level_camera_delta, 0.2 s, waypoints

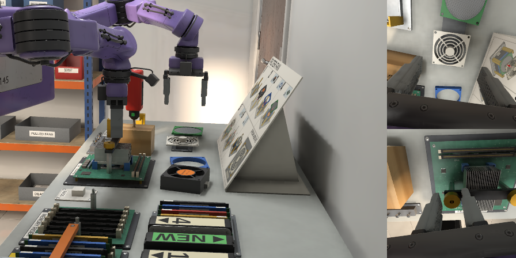R -178 324 1251, 0 100 0, 14 0 -99, 35. L -13 280 1455, 0 100 -1, 100 0 -2, 94. Base. Camera 415, 1 24 97, 100 -4 0

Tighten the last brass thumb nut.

R500500499501459501500 L500500500500500500500 B500500500
